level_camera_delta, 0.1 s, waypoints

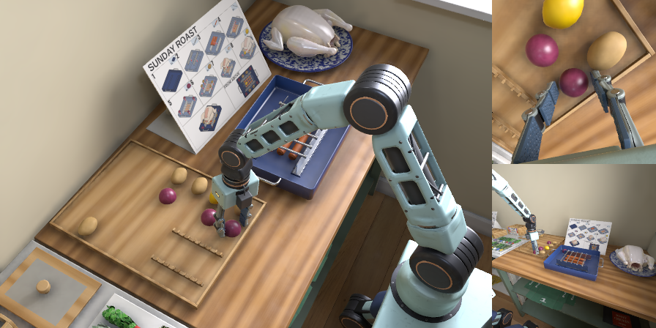R -38 1111 703, -7 100 -4, 85 8 53, 56. Base. Camera 1148, 0 78 63, 100 0 0

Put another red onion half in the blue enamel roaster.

R500499500500500500483 B500500500
